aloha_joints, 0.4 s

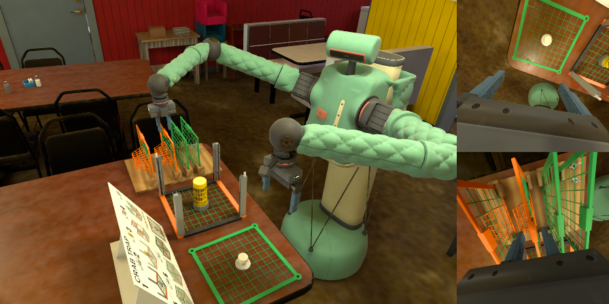R joints 117 47 -116 89 -71 86 -45, 852 -340 217, -3 0 -100, -99 14 3, 34. L joints 113 55 -100 95 -76 98 -140, 799 375 287, 0 0 -100, 0 -100 0, 110. Torso joints 501. Camera 1337 916 903, -47 -71 -53, -84 55 0
[1.981, 0.954, -1.740, 1.653, -1.328, 1.713, -2.445, 1.00, 2.050, 0.817, -2.019, 1.547, -1.231, 1.509, -0.781, 0.31, 0.501]

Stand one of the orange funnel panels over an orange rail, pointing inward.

[1.981, 0.955, -1.740, 1.654, -1.328, 1.713, -2.445, 1.00, 2.012, 0.822, -2.022, 1.562, -1.250, 1.479, -0.773, 0.00, 0.501]
